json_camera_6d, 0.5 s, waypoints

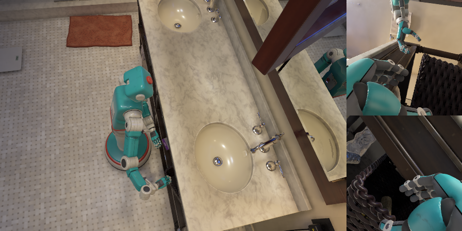R -50 372 1392, 27 13 95, 81 -57 -15, 42, tips 10 7 82, 14 57 83, 3 61 83, -8 59 80, -19 60 72. L -97 185 1511, 46 79 41, -5 -44 90, 46, tips 10 -3 83, 14 -59 83, 3 -58 83, -8 -59 80, -18 -60 72. Camera 1679, 9 -43 -90
{"right": {"position": [-0.050, 0.372, 1.392], "rotation": [-0.524, -0.812, 0.256, 0.809, -0.569, -0.150], "gripper": 0.042, "thumb": [0.010, 0.007, 0.082], "index": [0.014, 0.057, 0.083], "middle": [0.003, 0.061, 0.083], "ring": [-0.008, 0.059, 0.080], "little": [-0.019, 0.060, 0.072]}, "left": {"position": [-0.097, 0.185, 1.511], "rotation": [-0.888, 0.431, 0.157, -0.052, -0.435, 0.899], "gripper": 0.046, "thumb": [0.010, -0.003, 0.083], "index": [0.014, -0.059, 0.083], "middle": [0.003, -0.058, 0.083], "ring": [-0.008, -0.059, 0.080], "little": [-0.018, -0.060, 0.072]}}

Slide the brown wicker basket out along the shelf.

{"right": {"position": [-0.023, 0.383, 1.459], "rotation": [-0.521, -0.818, 0.244, 0.815, -0.562, -0.143], "gripper": 0.042, "thumb": [0.010, 0.004, 0.082], "index": [0.014, 0.057, 0.082], "middle": [0.003, 0.057, 0.083], "ring": [-0.008, 0.057, 0.080], "little": [-0.019, 0.058, 0.072]}, "left": {"position": [-0.097, 0.185, 1.511], "rotation": [-0.889, 0.431, 0.157, -0.052, -0.435, 0.899], "gripper": 0.046, "thumb": [0.010, -0.003, 0.083], "index": [0.013, -0.059, 0.083], "middle": [0.003, -0.058, 0.083], "ring": [-0.008, -0.059, 0.080], "little": [-0.018, -0.060, 0.071]}}
